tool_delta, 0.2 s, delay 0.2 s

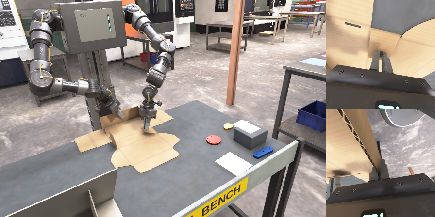R -290 636 1177, 40 88 25, -53 1 85, 3. L -130 641 1039, -18 97 -17, 54 -4 -84, 9. Base. Camera 680, -2 45 89, 100 5 0

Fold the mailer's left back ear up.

R500500500499500500497 L501502438503510500562 B500500500
